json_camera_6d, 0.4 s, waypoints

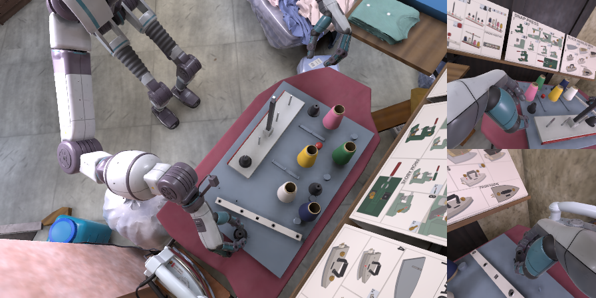R 44 253 860, 70 27 66, -5 94 -34, 23, tips 22 35 154, 34 77 155, 9 80 155. L 310 -295 931, -36 82 44, -83 -49 25, 38, tips 21 -29 153, 33 -87 155, 9 -87 154. Base. Camera 1736, -8 -34 -94
{"right": {"position": [0.044, 0.253, 0.860], "rotation": [0.714, -0.204, -0.669, -0.048, 0.940, -0.339], "gripper": 0.023, "thumb": [0.022, 0.035, 0.154], "index": [0.034, 0.077, 0.155], "middle": [0.009, 0.080, 0.155]}, "left": {"position": [0.310, -0.295, 0.931], "rotation": [-0.420, 0.275, -0.865, -0.833, -0.494, 0.247], "gripper": 0.038, "thumb": [0.021, -0.029, 0.153], "index": [0.033, -0.087, 0.155], "middle": [0.009, -0.087, 0.154]}, "base": [0.000, 0.000, 0.000]}

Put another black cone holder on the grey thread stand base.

{"right": {"position": [0.044, 0.253, 0.860], "rotation": [0.714, -0.204, -0.669, -0.048, 0.940, -0.338], "gripper": 0.006, "thumb": [0.022, 0.046, 0.151], "index": [0.033, 0.072, 0.154], "middle": [0.009, 0.074, 0.153]}, "left": {"position": [0.310, -0.295, 0.931], "rotation": [-0.420, 0.275, -0.865, -0.833, -0.494, 0.247], "gripper": 0.038, "thumb": [0.021, -0.029, 0.153], "index": [0.033, -0.087, 0.155], "middle": [0.009, -0.087, 0.154]}, "base": [0.000, 0.000, 0.000]}
